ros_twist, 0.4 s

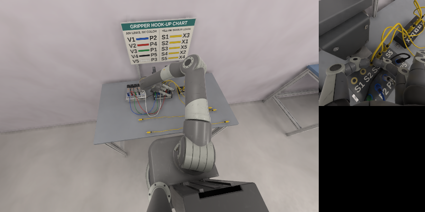R 719 14 916, 43 -53 -73, -75 -66 4, 6, tips 0 -17 158, 30 122 160, 0 12 160, -30 126 155. Base. Camera 5 146 1762, 51 -8 -86, -15 -99 0

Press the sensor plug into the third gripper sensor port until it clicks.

twist: {linear: {x: -0.001, y: -0.001, z: 0.003}, angular: {x: 0.00, y: 0.00, z: 0.00}}
gripper: {position: 0.000}
thumb: {thumb_x: 0.000, thumb_y: 0.000, thumb_z: 0.000}
index: {index_x: 0.000, index_y: 0.003, index_z: 0.000}
middle: {middle_x: 0.000, middle_y: 0.000, middle_z: 0.000}
ring: {ring_x: 0.000, ring_y: 0.000, ring_z: 0.000}
cmd_vel: {linear: {x: 0.000, y: 0.000}, angular: {z: 0.000}}
